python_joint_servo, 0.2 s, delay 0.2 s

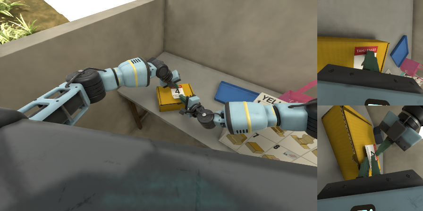R joints 96 32 -124 106 -28 -47 35, 540 -58 96, 79 52 -34, 34 10 94, 8. L joints 89 13 -88 63 82 -45 62, 626 -25 96, 30 -51 -81, 15 -81 57, 0. Torso joints 479. Base. Camera 132 12 588, 55 9 -83, 16 -99 0
right.servo_j([1.679, 0.559, -2.170, 1.848, -0.482, -0.815, 0.614])
right.gripper.move(0.008)
left.servo_j([1.550, 0.224, -1.533, 1.101, 1.431, -0.785, 1.083])
left.gripper.move(0.000)
torso.move(0.479)
base.move(0.000, 0.000, 0.000)

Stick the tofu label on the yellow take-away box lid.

right.servo_j([1.685, 0.591, -2.175, 1.914, -0.480, -0.847, 0.589])
right.gripper.move(0.009)
left.servo_j([1.547, 0.218, -1.535, 1.091, 1.430, -0.782, 1.080])
